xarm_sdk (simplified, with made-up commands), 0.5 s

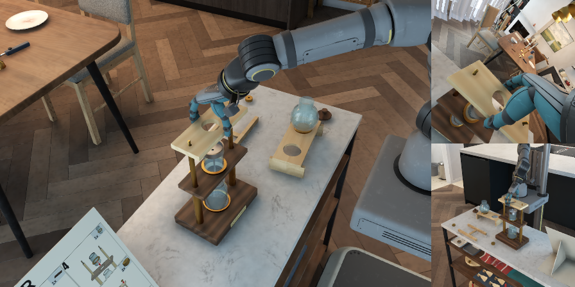R 486 263 286, -1 0 -100, 100 -6 -1, 70, tips 13 -1 105, 18 82 105, 3 82 105. Base. Camera 118 792 843, 41 -60 -69, -85 -52 -5
arm.set_servo_cartesian([486.2, 262.7, 286.1, -179.6, 0.3, 86.7])
arm.set_gripper_position(743)
arm.move_thumb(12.9, -1.1, 104.5)
arm.move_index(18.1, 81.9, 105.2)
arm.move_middle(3.3, 81.9, 105.1)
base.move(0.0, 0.0, 0.0)

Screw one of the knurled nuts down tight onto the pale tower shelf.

arm.set_servo_cartesian([508.9, 205.8, 329.5, -179.8, 0.2, 88.8])
arm.set_gripper_position(850)
arm.move_thumb(12.9, -7.9, 104.0)
arm.move_index(18.1, 87.1, 105.2)
arm.move_middle(3.3, 87.1, 105.1)
